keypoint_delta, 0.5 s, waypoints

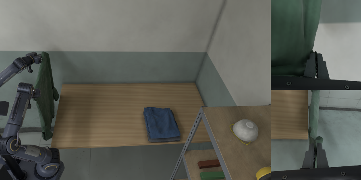R -577 1108 1019, -14 85 52, -97 0 -26, 4. L -636 1075 1443, 40 25 88, -91 0 41, 3. Base. Camera 1603, 6 70 72, 100 -8 0

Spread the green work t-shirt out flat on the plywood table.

R554515525516519463523519469 L567521510511508493502508495 B500500500
